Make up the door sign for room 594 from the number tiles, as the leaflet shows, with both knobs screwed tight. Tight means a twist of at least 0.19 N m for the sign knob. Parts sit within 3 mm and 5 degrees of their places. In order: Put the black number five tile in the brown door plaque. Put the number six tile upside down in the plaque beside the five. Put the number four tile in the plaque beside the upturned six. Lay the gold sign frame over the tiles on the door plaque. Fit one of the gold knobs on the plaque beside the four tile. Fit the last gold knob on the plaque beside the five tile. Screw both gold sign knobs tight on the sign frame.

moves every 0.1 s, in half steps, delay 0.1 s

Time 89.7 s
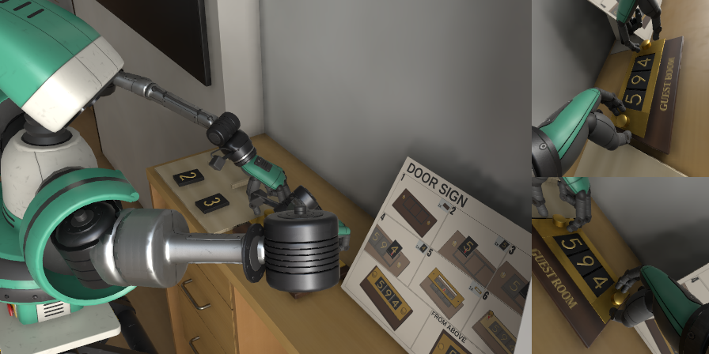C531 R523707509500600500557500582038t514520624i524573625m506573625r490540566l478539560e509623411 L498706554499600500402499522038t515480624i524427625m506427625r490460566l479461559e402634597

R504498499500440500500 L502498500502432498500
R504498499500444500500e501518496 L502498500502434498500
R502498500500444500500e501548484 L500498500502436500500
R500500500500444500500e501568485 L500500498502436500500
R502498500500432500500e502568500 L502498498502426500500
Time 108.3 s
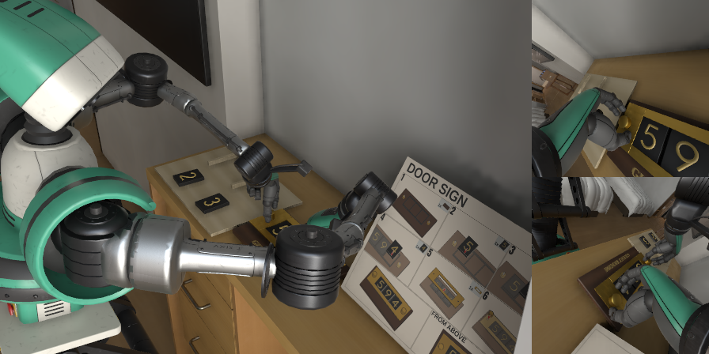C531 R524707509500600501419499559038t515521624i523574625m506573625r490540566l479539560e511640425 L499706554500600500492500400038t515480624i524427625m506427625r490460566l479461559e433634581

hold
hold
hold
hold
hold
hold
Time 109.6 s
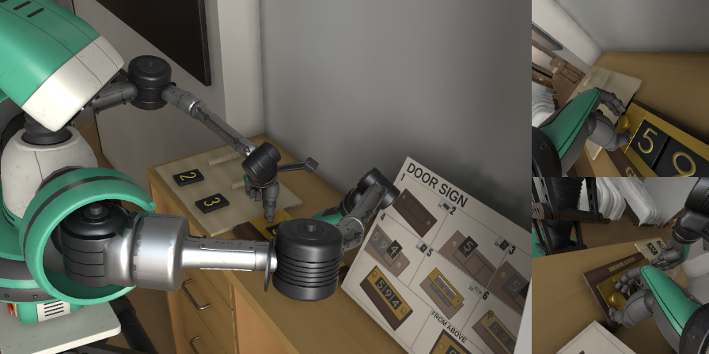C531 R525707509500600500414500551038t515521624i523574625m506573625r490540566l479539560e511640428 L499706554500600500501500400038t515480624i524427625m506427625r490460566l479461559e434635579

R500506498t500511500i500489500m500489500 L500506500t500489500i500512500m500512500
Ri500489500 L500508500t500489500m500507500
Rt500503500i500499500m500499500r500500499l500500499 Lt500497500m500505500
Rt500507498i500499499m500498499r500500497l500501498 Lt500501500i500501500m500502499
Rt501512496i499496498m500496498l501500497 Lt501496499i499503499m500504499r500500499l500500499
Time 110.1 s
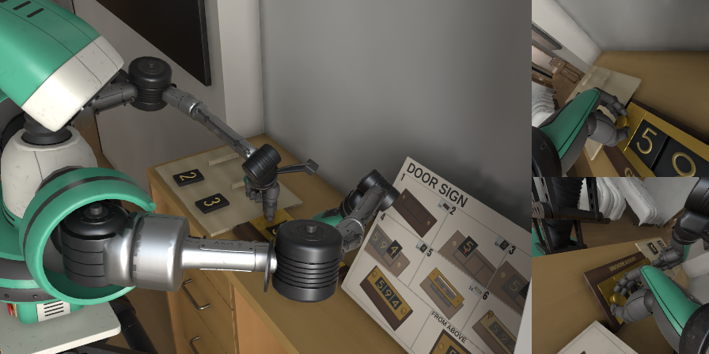C531 R525708509500600500414500551022t515528624i524565625m506565625r490540566l479539559e511641428 L499707554500600500501500400020t515471624i524437626m506436626r490460566l479461559e434635579

Rt501513496r500500497l501500497 Lt501490497i499505498m500506497r500500497l501500497
R498500500500502500500t501513497i499494499m499494498r500500497l501500497 Lt502487496i499507498m500507497
R498498500500518500500t501512497r500500497 L500498498500516500500t501488497m500507497r500500497l501499497
R498498500500540500500r500500497l500500498e499490462 L500498498500540500500t501488497i499507498m500508497r500500497l501500497
R498500500500566498500m500496499r500500497l500500498 L500498500500570500500r500500497l500500498
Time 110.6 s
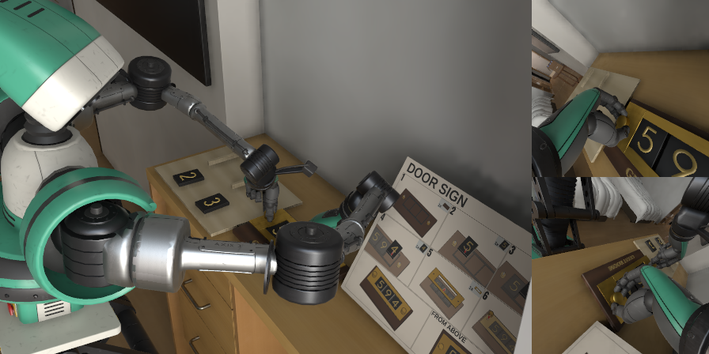C531 R525708509500600500419500558018t515530624i523563625m506563624r490540561l479539555e511641427 L499707554500600500493500400017t515469624i524439625m506437625r490460563l479461556e434635580

R498500500502586498500l500500498 L500498500498594500500r500500497l500500498e442470546
R498498500502592500500r500501497l500501498 L500498500498602502500r500500497l500500498
R498498500502590500500e490464447 L500500500498598500500
R498500500502584500500e491450465 L500500500498592500500i499505499m500507498r500499498l500499498e430484538
R498500500502576500500 L498500500498584500500
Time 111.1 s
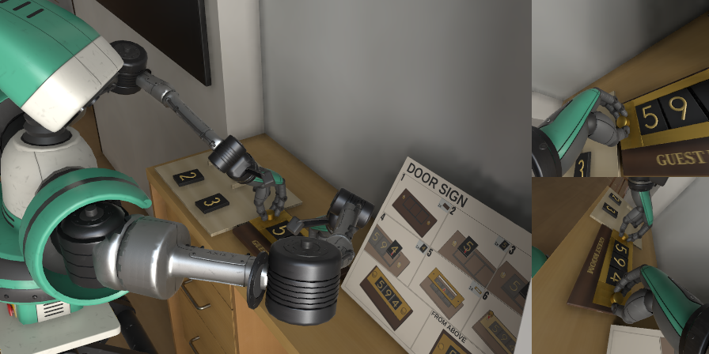C531 R525708509500600499480501598018t514530624i523563625m506563625r490540557l479540552e509635411 L499707554500600500423500437016t515470624i524440625m506438625r491460558l479461553e420630590

R498500500502568500500m500496498r499501499l500501499e495474487 L498500500500576500500
R498500500500566500500 L500502502498572500500t500487496i499505498r499499499l500499499e458488516
R498500500500566500500e499508496 L498502500498572502500
R500498502500566500500t504512497r500502499l500501499 L498502500498572502500e482468503
R500498502500566500500 L498502500498572502500r500499499l500499500
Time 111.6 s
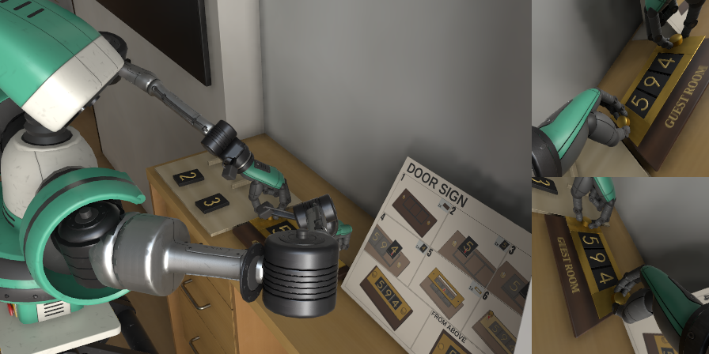C531 R524709509499600500540500592018t513531624i523563625m506564625r490541556l478541551e508629407 L499707554500600501400500500016t516470624i524440625m506438625r490459557l478459551e408626595

R500498502500560498500 L498502502498566500500
R500498502500556498500 L500502502498560500500
R501496504500554498500 L500502502498558500500e491544508
R501498504500556498500 L500502500498562502500t498487496r500499499e493568507
R501498504500564498500 L498502502498570502500
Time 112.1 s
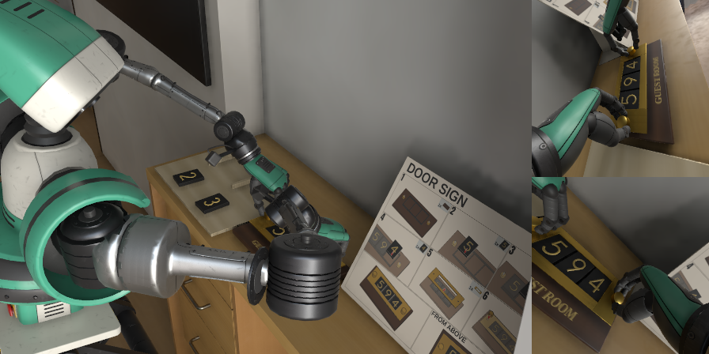C531 R524709509499600501580500560018t514531624i523564625m506564625r490543556l478542550e509633411 L499707554500600500416500554016t516471624i524440625m506439625r490458556l478458551e407625596

R502498502498572500500 L498502500498580502500
R502498502498580500500e510510573 L498502500498590502500
R502498502498592498500 L500502502498602502500
R500496502498600498500e503520591 L500502502498612502500e587526455
R500496502498602500500 L500500500498614502500
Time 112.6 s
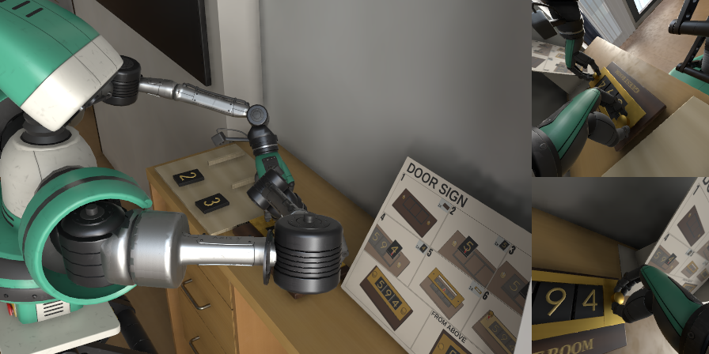C531 R524709509500600501600500493018t515531624i523564625m506564625r490543556l478542550e512636426 L499707554501600500478500598016t516470624i524440625m506438625r490457556l478458551e415638592

R502498502498602500500e490524585 L500500500498614502500
R500498502498604500500e488498584 L502498500501614504500
R500498500498604500500e486470584 L502498500503614504500
R500498500498602500500e483456579 L502498500503614504500
R500496500498592500500e482458565 L502496500500602502500
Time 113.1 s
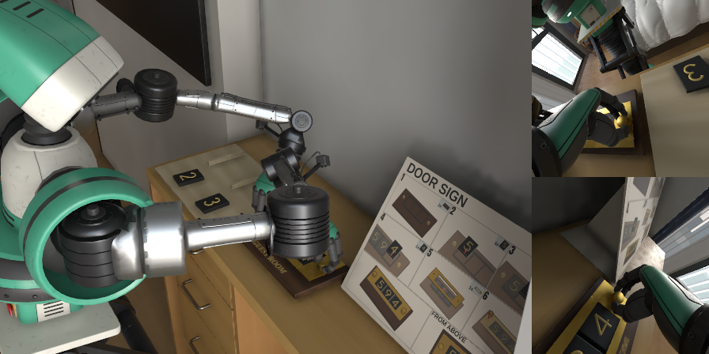C531 R524709509500600501555501417018t515532624i524564625m506564625r490543556l478542550e510638448 L499707555501600499571500570016t516470624i524439625m506438625r490457556l478458551e437641576

R498496500500576500500e484470546 L502496498501582504500t497488497
R498496500500552502500e489484529 L500496498503554504500
R498496500500524502500 L500494498504526501500
Rt501508498
Rt500506498i499495498m500495498
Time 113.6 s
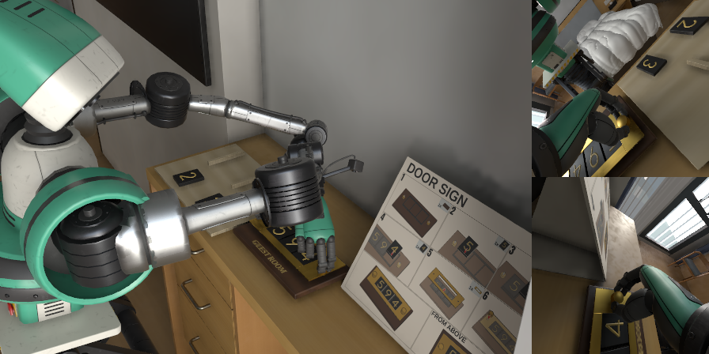C531 R524709509500600500510500400018t516532624i524565625m506564625r490543556l478542550e506631458 L499707555500600500597500526016t515469624i524439625m506437625r490457556l478458551e445639566

Rt500508498i499494498
Rt500509497i499493498m500494498
Rt500510497
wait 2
R498496500500498500500t500505499i499496499m500497499 L500496498500498500500t499494498i499503499m500504498
R498494498500494500500t501500500i499500500m500499500 L500494498500496500500t501500500i500500501m500501500
R496492499500488500500t500499500i500501500m500501500 L500492498502490500500t500501500i500499500m500499500
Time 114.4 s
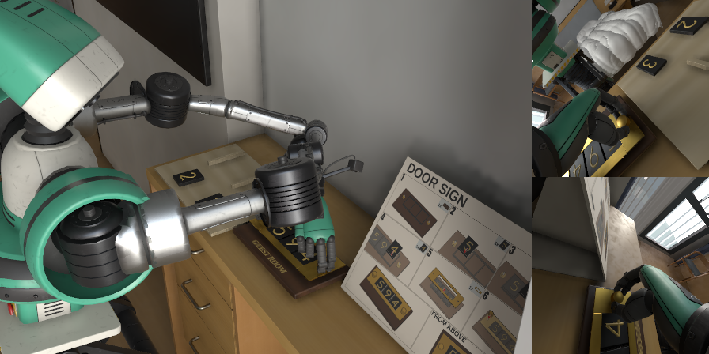C531 R524709509500600500510500401019t516531624i524565625m506564625r490543556l478542550e506631458 L499707555500600499596500526017t515470624i524438625m506437625r490457556l478458551e445639566

R498492500500480500500t500498500i500501500m500502500 L500490498502480502500t500502500i500499500m500499500
R498494500500460500500t500498500i500502500m500502500 L500492498502460500500t499502500i500498499m500498500
R500496500500438500500t500497500i500502500m500503500 L498498500502438500500t500503500i500498500m500498500
R500498500498420498500t499492500i500507500m500507500r500499504l500499503e509466472 L498500500500416500500t500508500i500491499m500492500r500500503l501502502e463502548
R500500500498408498500i500506500 L498502500500400500500t500507500i499491500m500492500r500501503l500501503
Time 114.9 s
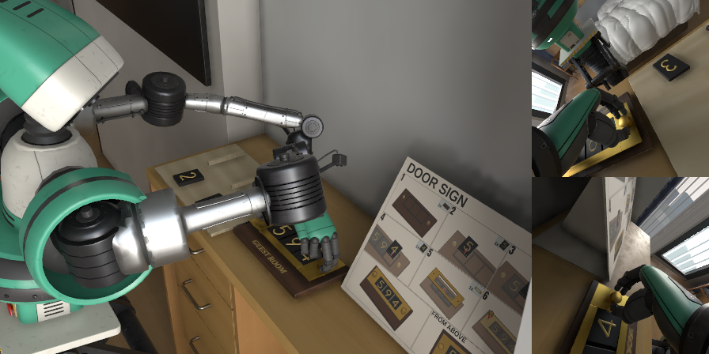C531 R524707510500600501545501411025t516528624i524569626m506568625r490543556l478542550e507628455 L499706554500600500581500558024t515473624i525435626m506434626r490457556l478458551e443640569

R500500498500404500500t499494500i500503500r500498507l501498506 L496502503502392498500i499493500r500502507l501502506
R500498498500404500500l500499503e509464443 L496502501502390498500i499498500r500501504l500500504e415496578
R498498498500404500500r500500503l501498503 L498500498500392498500l500501502
R498498498500404500500r500500502l501499503e505472432 L498498498500392498500r500500502l500500502
R500500498500404500500r500500502 L496500501502390498500e407480555
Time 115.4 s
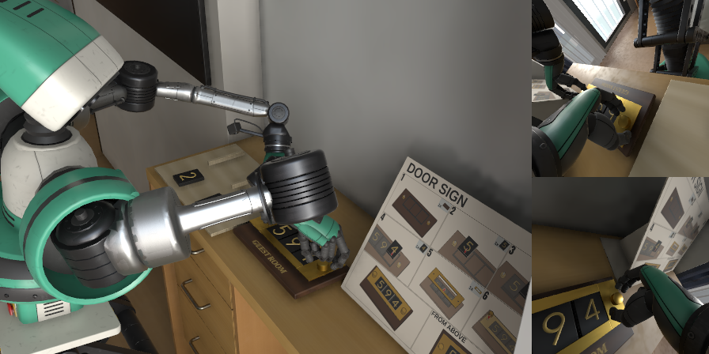C531 R524707509500600500597500476037t515521624i524573626m506573625r490541563l478539557e510619443 L499706554499600501499499600038t515480624i524427625m506427626r490459562l478460557e425640586

R500498498500404500500r500500502e503502412 L498500500501392496500r500500502
R500500498500414500500r500500502l500500501e502526406 L498500498499404496500r500500502l500500501e436460529
R502500498500424500500l500500501 L500498498500416498500
R504500497502432500500e495520434 L500498498502422498500e480442504
R502498500502438500500e493522442 L500498500502430498500r500501501l501501501
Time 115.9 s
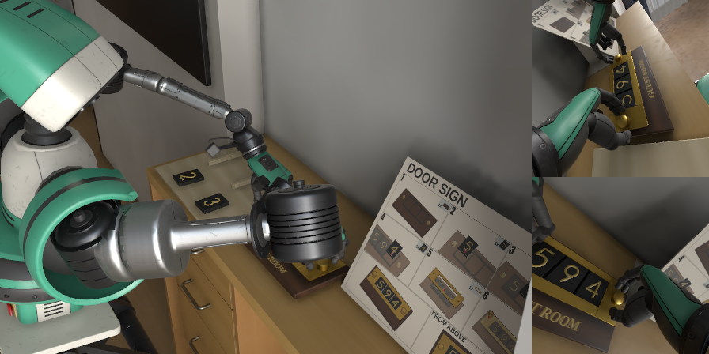C531 R524707509500600499585500552037t515521624i524573626m506574625r490541566l479539559e510620422 L499706555499600500423499564038t515480624i524427625m506427626r490459565l478460559e407632596

R502500498500444500500 L498498498502436498500e494466499
R502500500500446500500 L498500498500438498500
R502500500500446502500 L500500500500436498500
R502500498500444502500 L502498502502436498500
R502500498500442502500 L502498500502434500500
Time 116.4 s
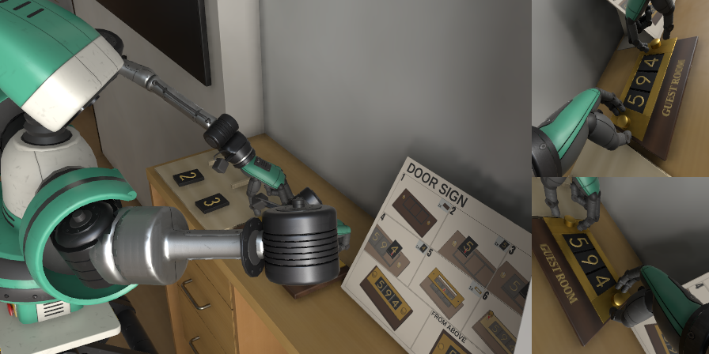C531 R524708509500600500549500587037t515521624i524573626m506574625r490541566l479539560e509621412 L499706554500600500401500511038t515480624i524427625m506427626r490460566l479461560e406624596

R502500500500444500500e499488504 L502496500502436498500
R502498502500446500500e503524493 L502498500502438498500
R502498502500446500500e503556483 L502498500502440500500e538508486
R500502498500446500500e502570481 L500500498500440500500
R502496500500436500500e501574494 L502494500500428500500
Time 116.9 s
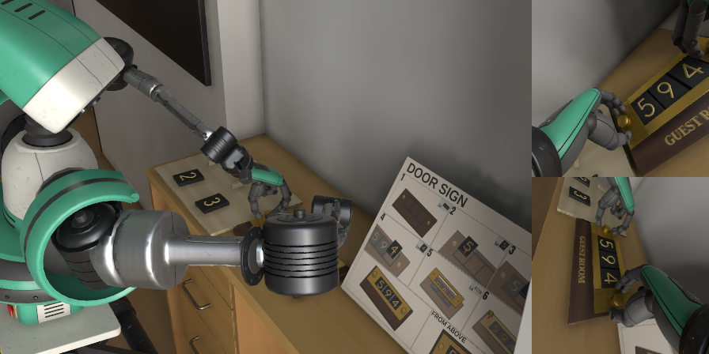C531 R524707509500600500501500600037t515521624i524573626m506574625r490541566l479539560e509624410 L499706554500600500410500457038t515480624i524427625m506426626r490460566l479461560e411629594

R499504496498418500500 L498502498500410500500
R502500498500406500500 L502500500502396500500e581520454
R502500502500402500500 L502500500502392500500
R500500502500410500500 L500500498502404502500e566524450
R498498502500426500500 L498498498502422502500
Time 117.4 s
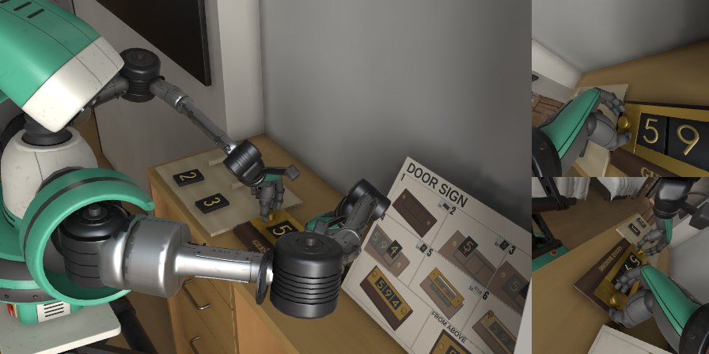C531 R524708509500600500432500574037t515521624i524573626m506574625r490541566l479539560e511638418 L499706554501600500472500404038t515480624i524427625m506426626r490460566l479461560e428632585

R498498500500452500500 L498498498500450502500
R498498500498478498500
hold
L500500498500500500500
hold
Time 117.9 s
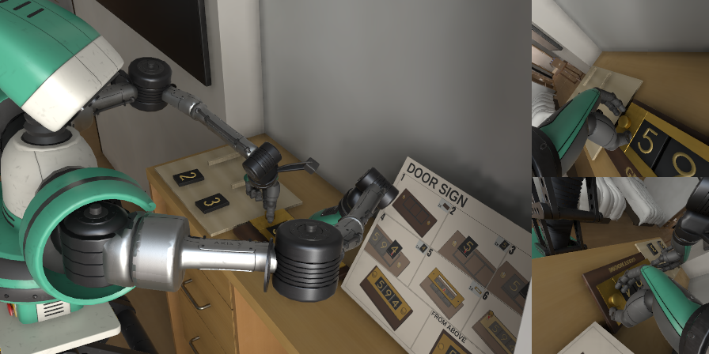C531 R524707509500600500414500551037t515521624i524573626m506574625r490541566l479539560e511640428 L499706554500600500501500400038t515480624i524427625m506426626r490460566l479461560e434636579

R500500500500500500500
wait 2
Ri500499500m500499500 Lm500502499
R502502498t500506500i500493500m500493500 L498500500t500494500i500505500m500507499
R502504498t500511500i500489500m500488500 L498502500t500488500i500511500m500512500
R500504498t500503499i500498499m500498499 Li500511500
Rt501508499i499496499m500497499r500500498l500501498 L500502500t501496499i500501499m500501499
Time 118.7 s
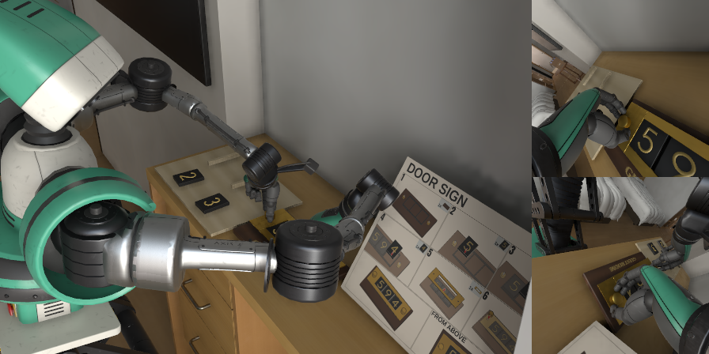C531 R524708509500600500414500551023t515528624i524565626m506565626r490541566l479539560e511641428 L499706554500600500501500400023t515472624i524434625m506435626r490460566l479461560e434636579

Rt500498500i500497500m500497500r500499500l500501500 Lt501494498i499501499m500503498r500500498l500499498
Rt500504500i500496500m500496500r500499500 Lt501490497i499503499m500504498r500500497l501500497
Rt501508498i499495499m500495499r500500498l500500498 Lm500505498
R500500500500504500500t501514496i499494498m500495497r500500497 L500498500500504500500t501490497i500505499m500506498r500500497l501500497
R500500500500524500500r500500497l501500497e500492480 L500498500500524500500t501489497i500505499m500507498r500500497
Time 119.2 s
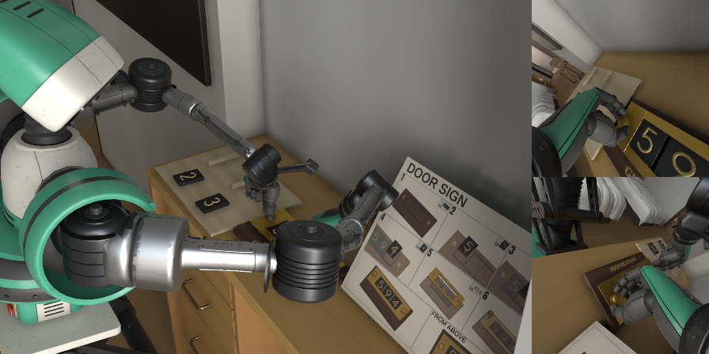C531 R524708509500600500414500551020t515528624i524563625m506563625r490540565l479540559e511641428 L499707554500600500501500400019t515469624i523435625m506436625r490460563l479461557e434636579

R500500500500548500500t501513497i499494498m500494498r500500497l501501498 L500500500500548500500l500500498
R498498500502572500500r500500497l501501498 L500500502500576500500i499505499r500500497l500500498e456472537
R498498500502590500500i499494498r500500497l500500498 L498500502498598500500t500489497l500500498
R498498500502594500500r500500497l500500498e489470435 L498500500498602502500t501488497r500499497l500499498
R498500500502588500500e490456451 L500500500498598502500l500499498e429482542
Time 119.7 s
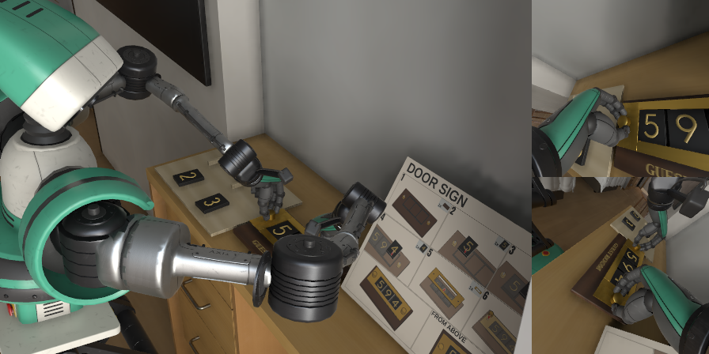C531 R524708509500600499455501590018t514530624i524562625m506563625r490540560l479540554e510638415 L499707554500600500444500417018t516469624i523437625m506437625r491460559l479461553e426631586

R498500500502580500500t503512497r500501497l500501498 L500502502498588500500
R498498500502570500500e493452487 L500500502498578498500t500488497r499499499l500499499e440488528
R498500500500564502500 L500502502500570500500
R498500500500562502500t504512497r499501499l500501499e499468504 L500502502500568500500
R498500500500564500500 L498504500498572500500m500505498r500499499l500499499e469482510
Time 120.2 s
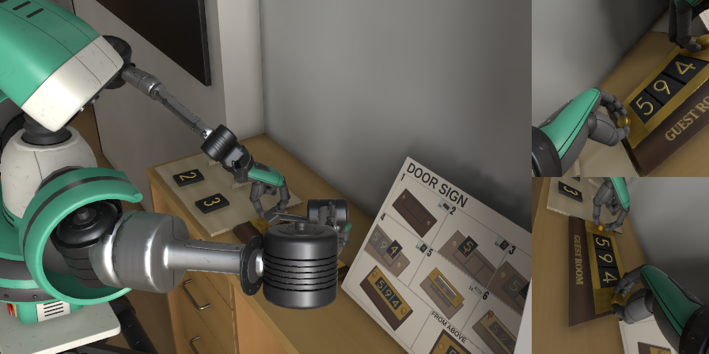C531 R524708509500600500520500598018t513530624i524562625m506563625r490541557l478541552e508627408 L499706554500600501403500476018t516470624i523437625m506437625r490459557l478459552e410628594

R498498500500566498500 L498502500496574503500e488466500
R500498502500566498500m500493497r500502499 L498502500498572502500
R500498502502562498500 L500502500498566500500
R500498502502558498500 L500502500498562500500e495524505
R500498502500556500500 L500502500498560500500
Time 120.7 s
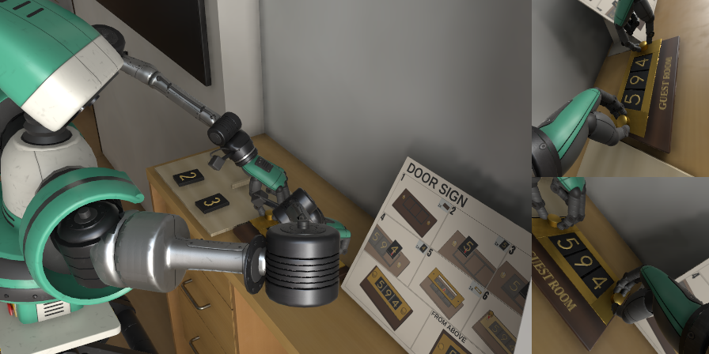C531 R524708509500600501569500572018t514530624i524562625m506563625r490543556l478542551e509628410 L499706554500600501407500537017t516469624i523437625m506437625r490458556l478458551e407622595

R500498502498558500500e510506541 L500504500498564502500
R500498502498566500500 L500502500498574502500t499488496r500499500
R500498502500574498500 L500502498498584500500
R500498502500586498500t505512496e509512578 L500502498496596501500
R500498502498596500500 L500502498496606503500
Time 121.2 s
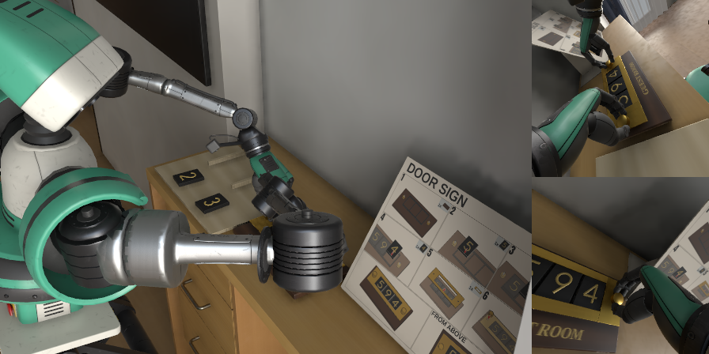C531 R524708509500600501597500522018t514530624i524562625m506563625r490543556l478542551e511631421 L499706555501600501448500586017t516469624i523437625m506437625r490457556l478458551e409634595

R500498502498600500500e500520592 L500502498498612502500e590524450
R498496502498602500500 L500500498498614502500
R499496504500602500500 L500500498499614504500
R498498502498602500500e486522576 L500500498499614504500t498489497i499505498e592506419
R498498502498602500500e484490576 L499498496501614504500
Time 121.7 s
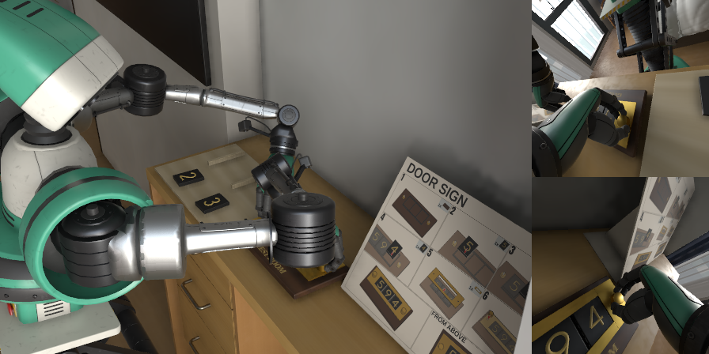C531 R524709509500600501578501438018t516531623i524562625m506564625r490543556l478542551e511637441 L499707555501600500543500590017t516469624i523437625m506437625r490457556l478458551e430640582

R498498502498602500500e482468573 L499496496501614504500
R498496502498590500500t502511497m499492497e481464561 L499496496501596504500
R498496502500570502500e484474546 L499496496501574504500
R498496502500542502500 L499496496502544502500
R496496503500518502500 L497496496502520502500
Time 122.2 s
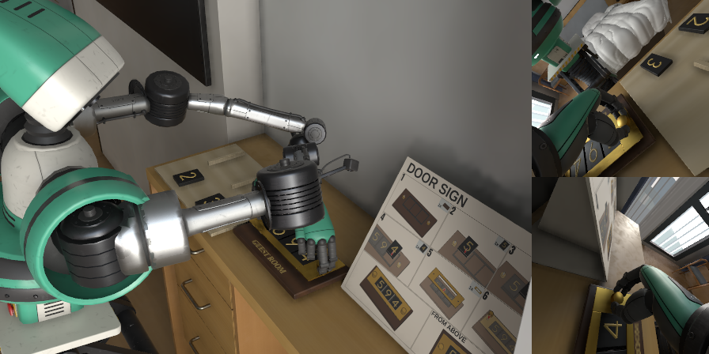C531 R524709509501600500514500401017t517531623i524563625m505564625r490543556l478542551e507632457 L499707555501600499596500529018t515469624i523437625m506437625r490457556l478458551e445639567

Rt501510497i498492498
L498496498
hold
hold
R496496501500498500500t500506499i499495499m500495499 L498496498500498502500t498493498i500503499m500503499
R496494501500496500500t500501500i500499500m500499500 L500496498500494502500t500499500i500501500m500501500
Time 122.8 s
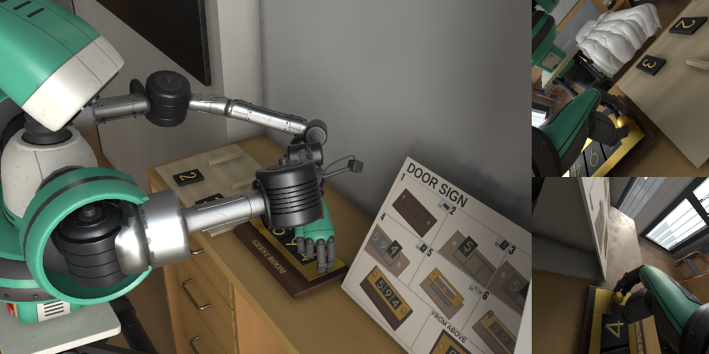C531 R524709509500600500510500400017t517531623i524563625m505563625r490543556l478542551e507632458 L499707555501600500597499525018t515469624i523436625m506436625r490457556l478458551e445639565

R496492501498490502500t500499500i500501500m500501500 L500494498502490502500t500501500i500499500m500499500
R498492500498480502500t500499500i500501500m500502500 L498494498502480500500t500502500i500499500m500499500
R498492500498458500500t500498499i500502499m500502499e502478491 L498494498500460500500t500502500i500498500m500498500
R498496500500438500500t500497500m500502500e505470485 L498498500500438500500t500502500i500498500m500497500
R498498500500420500500t499493501i500508500m500507500r500498502l500499502 L498500500502416500500t500507500i500493500m500492500r500501502l500501502
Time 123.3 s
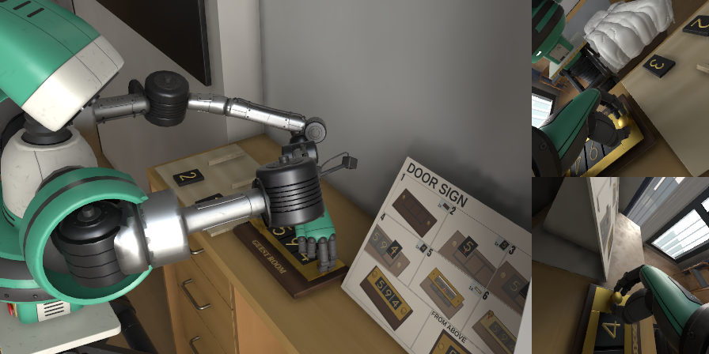C531 R524708509500600500526500403022t517529624i524566626m505566625r490543556l478542551e507629456 L499706554500600500591500541022t515472624i524434625m506434626r490457556l478458551e444639567

R500500498498410500500t499493501r500499504l500499503 L496502501502400498500t500507500r500503504l500501503e444502570
R500498498498404500500m501505500r500497504l501498505 L496502501502392498500r500502506l501503504
R498498500500402500500t499497500r500499506l500499503e508464446 L498500500500390498500r500501504l501502505e417494577
R498498498500404500500r500499503l500500503 L498500500500390498500i500499500l500500503
R498498498500404500500r500500502l500500502 L498500500500392498500r500500502l500500503
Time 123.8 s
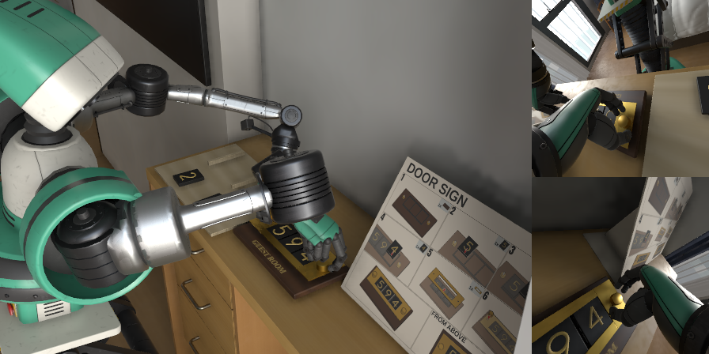C531 R524707509500600500588500452037t516522624i524573626m506573625r490540561l478540556e509621446 L499706554500600501527499596037t515479624i524428625m506427626r490460562l479461555e430640583

R500500498500404500500r500500502 L498500500501392496500r500500502e408478553
R500500498500406500500l500500501e503500412 L498498498501394496500r500500502
R500500498500416500500r500500502l500500501e503522410 L498496498499404496500r500500502l500500502e438458528
R502500498500426500500r500500502 L498500498500416498500r500500502e460452516
R504498499502434500500e494514436 L502498500502424498500
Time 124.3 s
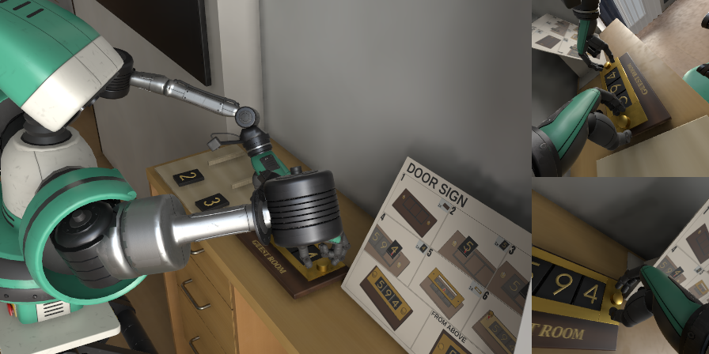C531 R523707509500600499596500527038t515521624i524574626m506573625r490540564l478540558e511619425 L499706555499600501445499583037t515479624i524427625m506427626r490460564l478461558e409633595

R502500500502440500500l501499501e493522442 L500500500502432498500
R502500498502446500500 L498498498500438498500e497458496
R504500497500448500500 L498498498500440500500
R502502498498448502500 L500500500500440500500
R502498502500446502500 L504496501502438498500
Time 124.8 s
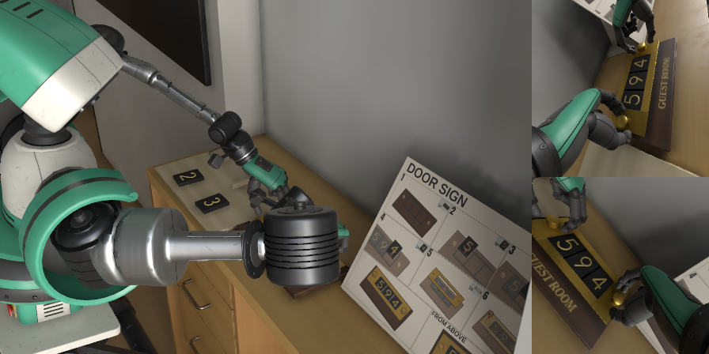C531 R523708509500600500563500578038t515521624i524574626m506573625r490540566l479539559e509622412 L498707554499600500405499530037t515479624i524427625m506427626r490460566l478461560e407622595

R502500500500444502500 L502500500502436498500
R502500498500444500500 L502498500502436498500
R502498500500446498500e500504500 L502496500502436498500
R502500500500446500500e504546489 L500498500502438498500
R500500500500446500500e502566479 L500498500502440500500
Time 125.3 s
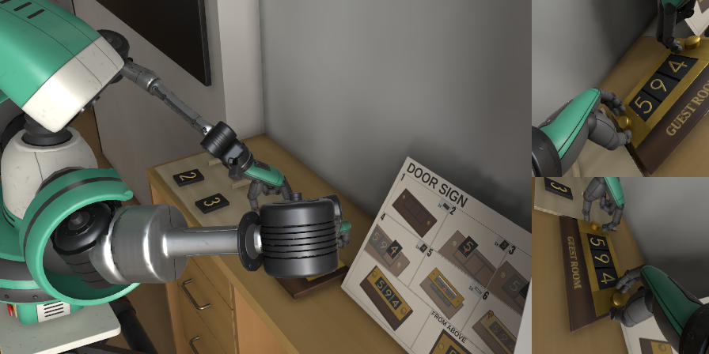C531 R524707509500600500519500598038t515521624i524574626m506573625r490540566l479539559e508619412 L499706554500600500403500475037t515479624i524427625m506427626r490460566l478461560e410625594

R500504498500440500500e504580491 L500504498500434502500
R502496500500424500500 L502496500500416500500
R502502498498408500500 L500502498500400500500e575520457
R502496502500402500500 L502496500502392500500
R500498500500406502500 L500498498502398500500
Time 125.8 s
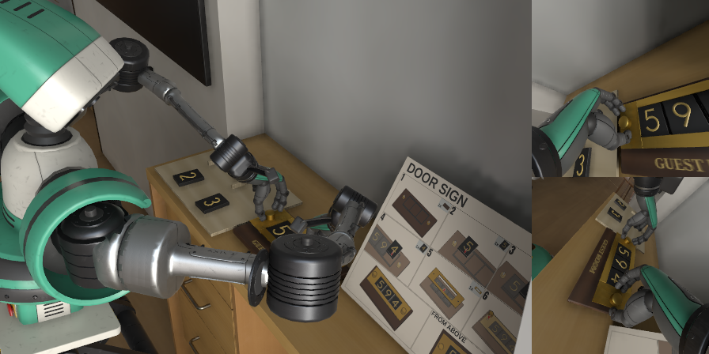C531 R524707509500600499458501591038t515521624i524574626m506573625r490540566l479539559e510635413 L499706554501600499441500419037t515479624i524427625m506427626r490460566l478461560e423628588

R498500500500422502500 L497502496502418502500e553524457
R498500500500444500500 L498500498500442502500
R498500500498470498500 L498500498500470502500
hold
hold
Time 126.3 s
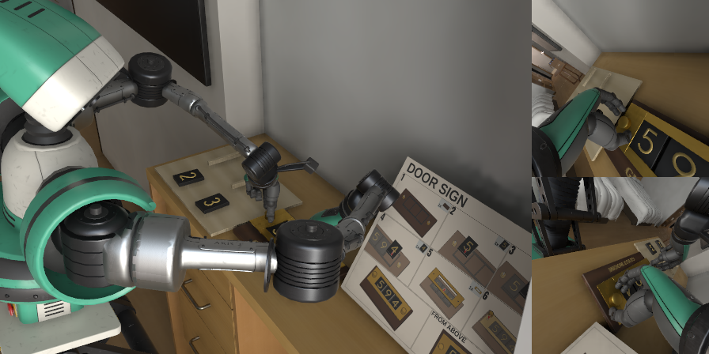C531 R524707509499600501414499552038t515521624i524574626m506573625r490540566l479539559e512640427 L499706554500600500501500400037t515479624i524427625m506427626r490460566l478461560e435633579

L500498500
hold
hold
hold
R500502500t500504500i500495500m500495500 L498502500t500496500i500503500m500505499
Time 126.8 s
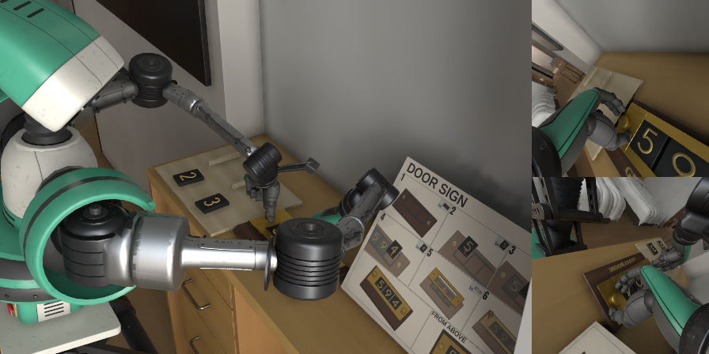C531 R524707509500600500414500551038t515521624i524574626m506573625r490540566l479539559e512640427 L499706554500600500501500400037t515479624i524427625m506427626r490460566l478461560e435633579

R500506500t500510500i500489500m500490500 L498504500t500491500i500509500m500511499
Rt500502500i500498500m500499500 Lt500489500i500511500m500511500
Rt500507499i499496499m500497499r500500499l500500499 Lt500498500i499500500m500501500
Rt500502500i500495500m500496500r500500501l500500501 Lt500494499i499501500m500502499r500500499l501500498
Rt500503500i500494500m500495500r500500501l500500501 Lt501489497i499503499m500504498r500500497
